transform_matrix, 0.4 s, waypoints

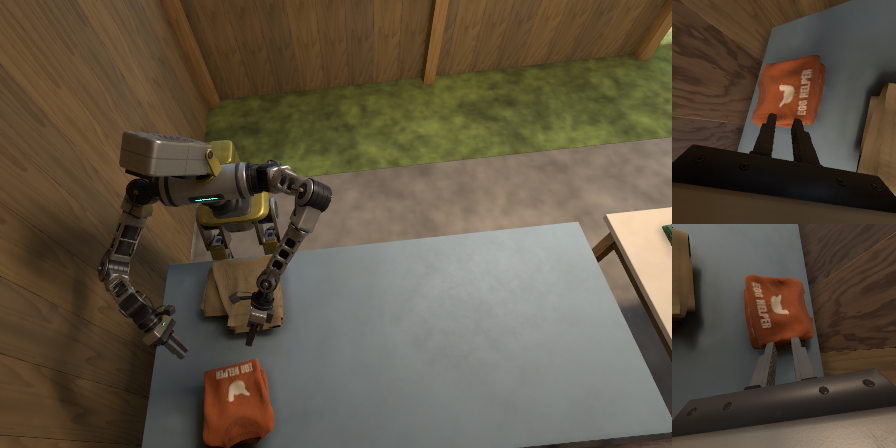R 574 -91 208, 55 51 -66, 74 6 67, 22. L 558 119 207, 62 -42 -66, -75 -5 -66, 22. Base. Camera 917 434 1426, -52 -1 -85, 9 99 -6
right matrix: -0.381 0.743 0.550 0.574 0.856 0.060 0.513 -0.091 0.348 0.666 -0.659 0.208; gripper: 0.022
left matrix: -0.244 -0.746 0.620 0.558 -0.905 -0.054 -0.421 0.119 0.348 -0.664 -0.662 0.207; gripper: 0.022
base: 0.000 0.000 0.000

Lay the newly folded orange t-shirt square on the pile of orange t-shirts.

done
